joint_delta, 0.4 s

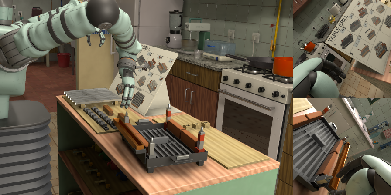R joints 118 74 -117 117 -121 127 -67, 376 -327 1009, -20 5 -98, -28 -96 1, 26, tips 12 20 105, 18 59 106, 3 59 106. L joints 50 85 -18 99 120 -90 28, 508 370 1118, 0 -1 -100, -90 44 0, 40, tips 13 -13 104, 18 -65 105, 3 -66 105. Torso joints 249. Base. Camera -73 -1350 1340, 44 85 -27, 89 -45 4

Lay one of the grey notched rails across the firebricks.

R420473589438613532729534t500483500i499517500m500517499 L499501501501501501500501t500500500i500500500m500500500
